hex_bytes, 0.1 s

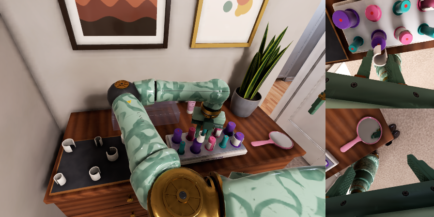R 684 388 483, 0 100 0, 99 0 -10, 110. L 187 488 427, -1 100 -1, 98 1 -20, 28. Base. Camera 638, 4 64 77, 100 -6 0

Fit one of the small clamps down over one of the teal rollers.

80080080080080080000089990C8028007FC827FFF800800800
